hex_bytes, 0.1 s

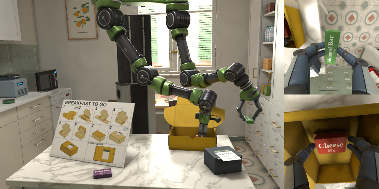R 294 477 1267, -14 99 3, -22 0 -98, 84, tips 0 -52 145, 12 49 147, -12 49 147. L 512 354 1196, -2 100 -5, 97 0 -24, 27, tips 0 21 145, 12 -23 146, -12 -23 146. Base. Camera 1381, -1 18 98, 100 4 0

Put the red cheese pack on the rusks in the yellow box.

7FB8047DA800800800557800800800800800800800800800800800800800800800E79800800800800800800800800800800800800
